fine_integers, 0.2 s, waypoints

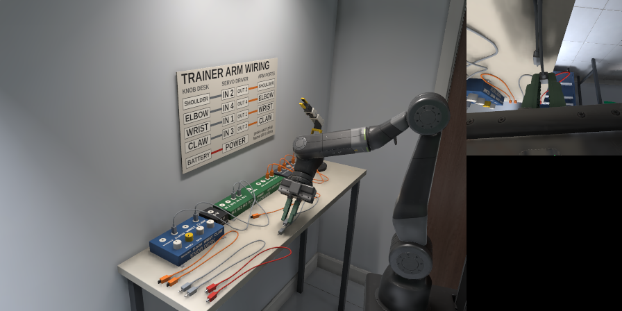R 435 42 873, 19 60 -78, -98 17 -10, 11. Base. Camera 247 1079 1463, 32 -89 -34, -94 -33 -1
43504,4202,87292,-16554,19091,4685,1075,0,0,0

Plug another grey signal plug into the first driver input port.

44439,3550,89134,-18269,18527,3357,0,-59,-24,-1
